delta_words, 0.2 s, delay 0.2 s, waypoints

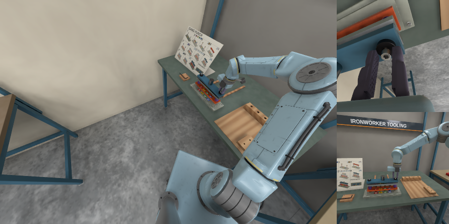R 358 550 518, 0 100 -1, 30 -1 -95, 20. Camera 700, 0 84 54, 100 0 0

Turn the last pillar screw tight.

R right 3 down 1 away 1 ccw 26
